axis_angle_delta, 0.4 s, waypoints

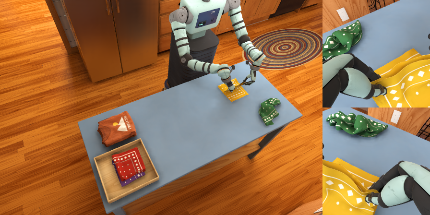R 588 -61 914, -26 44 -86, 96 1 -28, 0, tips 12 32 105, 16 43 106, 3 42 106. L 587 63 912, -26 -44 -86, -96 1 28, 0, tips 12 -33 105, 17 -44 106, 3 -43 106. Base. Camera 1244 -979 2098, -50 27 -82, 44 90 3

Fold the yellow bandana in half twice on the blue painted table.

right position: 2.0 0.1 -1.9; rotation: 0.14 0.97 -0.19 1.3; thumb: 0.2 1.8 -0.7; index: 0.0 -1.3 -0.6; middle: 0.0 -0.5 -0.3
left position: 1.9 0.1 -1.9; rotation: 0.15 0.99 -0.08 1.1; thumb: 0.2 -1.9 -0.8; index: -0.1 1.4 -0.6; middle: 0.1 0.7 -0.4
base: 0.0 0.0 0.0
